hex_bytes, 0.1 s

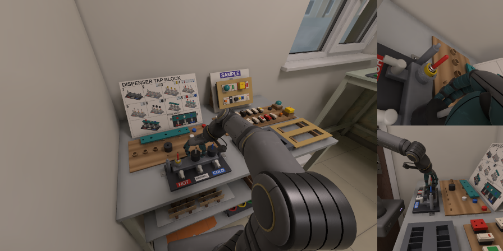R 28 466 397, 0 100 0, -98 0 22, 44, tips 12 11 105, 17 67 106, 4 68 106. Camera 538, 0 62 79, 100 0 0

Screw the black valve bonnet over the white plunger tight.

7FA8018057F97F679073C800800800800800800800800800
